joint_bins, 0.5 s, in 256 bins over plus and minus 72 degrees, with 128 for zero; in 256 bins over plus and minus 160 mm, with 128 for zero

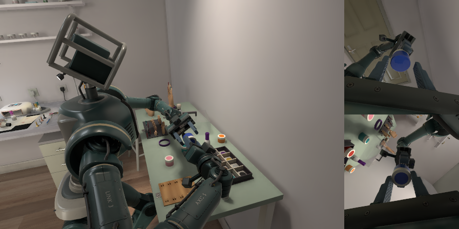R joints 66 83 -78 122 -3 51 118, 344 -153 219, 0 100 -1, -78 1 62, 41. L joints 67 34 -79 122 -74 9 -65, 344 -115 221, 0 -100 0, 85 1 53, 57. Torso joints 293. Base. Camera 154 -710 596, 20 89 -41, 96 -25 -7

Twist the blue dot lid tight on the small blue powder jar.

141 114 129 123 81 124 143 83 157 151 134 140 138 159 151 131 128 128 128 128
